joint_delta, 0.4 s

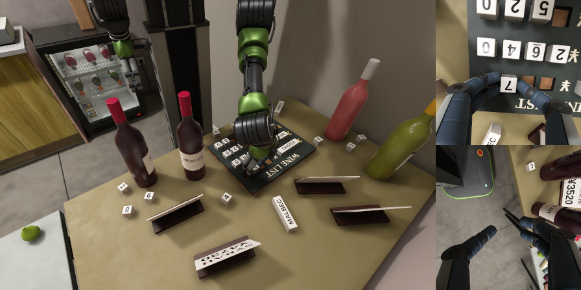R joints -2 -61 144 0 -104 2, 111 -222 1045, 32 -1 -95, 95 0 32, 37, tips 0 -28 146, 12 26 146, -12 26 146. L joints -27 21 49 -26 -101 -52, 462 64 862, -13 -3 -99, -21 98 0, 24, tips 0 22 145, 12 -20 146, -12 -20 146. Torso joints 831. Base. Camera 794 -213 1389, -64 28 -72, 40 92 -1

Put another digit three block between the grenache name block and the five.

R500500500500500500501t500500500i500501501m500501501 L452344787486431478511t500505500i500494500m500494500 B500500500
